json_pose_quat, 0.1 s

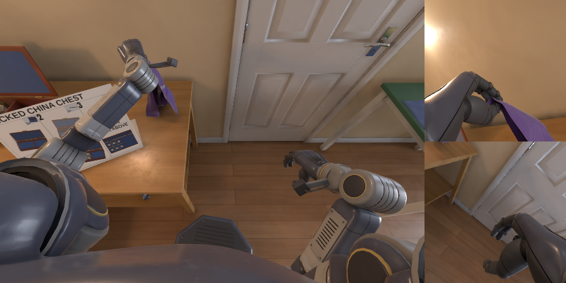R 327 -214 968, 0 0 -100, 97 26 0, 46, tips 14 16 124, 24 77 125, 7 77 125, -10 40 66, -21 39 60. L 644 374 1100, 56 37 -75, -62 -42 -67, 0, tips 15 -47 121, 23 -56 125, 6 -51 122, -10 -43 56, -22 -41 51. Base. Head 9 59. Camera 100 12 1476, 51 8 -86, 16 -99 0
{"right": {"position": [0.327, -0.214, 0.968], "rotation": [0.000, 0.609, 0.793, 0.000], "gripper": 0.046, "thumb": [0.014, 0.016, 0.124], "index": [0.024, 0.077, 0.125], "middle": [0.007, 0.077, 0.125], "ring": [-0.010, 0.040, 0.066], "little": [-0.021, 0.039, 0.060]}, "left": {"position": [0.644, 0.374, 1.100], "rotation": [0.313, -0.825, 0.439, -0.171], "gripper": 0.000, "thumb": [0.015, -0.047, 0.121], "index": [0.023, -0.056, 0.125], "middle": [0.006, -0.051, 0.122], "ring": [-0.010, -0.043, 0.056], "little": [-0.022, -0.041, 0.051]}, "base": [0.000, 0.000, 0.000], "head": [0.157, 1.024]}

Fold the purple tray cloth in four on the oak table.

{"right": {"thumb": [0.015, 0.017, 0.124], "index": [0.024, 0.076, 0.125]}, "left": {"position": [0.639, 0.366, 1.126], "rotation": [0.312, -0.816, 0.452, -0.179], "thumb": [0.018, -0.068, 0.110], "index": [0.021, -0.041, 0.119], "middle": [0.005, -0.042, 0.118], "ring": [-0.011, -0.043, 0.056], "little": [-0.021, -0.041, 0.051]}}
